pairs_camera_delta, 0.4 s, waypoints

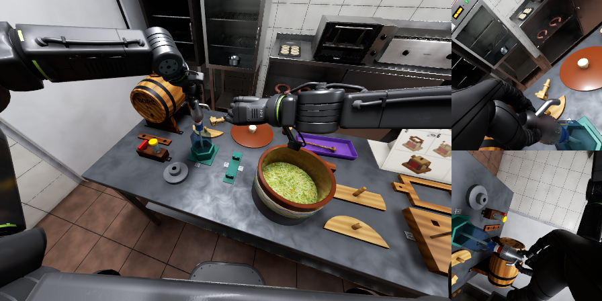R 34 -101 415, -18 -34 92, -98 16 -13, 36, tips 12 6 104, 13 73 105, 5 37 62, -8 34 56, -18 32 50. L -103 -161 515, -2 65 76, -23 73 -64, 20, tips 13 -20 104, 20 -52 105, 5 -53 105, -8 -35 47, -18 -34 43. Base. Head 3 49. Camera 547, 0 -66 -75

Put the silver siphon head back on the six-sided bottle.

R: position x=+0 y=+0 z=+0 grip=+1 thumb thumb_x=+0 thumb_y=+0 thumb_z=+0 index index_x=+0 index_y=+0 index_z=+0 middle middle_x=+0 middle_y=+0 middle_z=-1 ring ring_x=+0 ring_y=+0 ring_z=+0 little little_x=+0 little_y=+0 little_z=-1 | L: position x=+1 y=+18 z=+23 rotation rx=+0.7 ry=-0.7 rz=+0.5 grip=-15 thumb thumb_x=+2 thumb_y=-23 thumb_z=-8 index index_x=-2 index_y=+12 index_z=-5 middle middle_x=+0 middle_y=+11 middle_z=-5 ring ring_x=+0 ring_y=+0 ring_z=+0 little little_x=+1 little_y=+1 little_z=+1 | base forward=+0 left=+0 turn_left=+0.0 | head pan=-0.1 tilt=-0.1
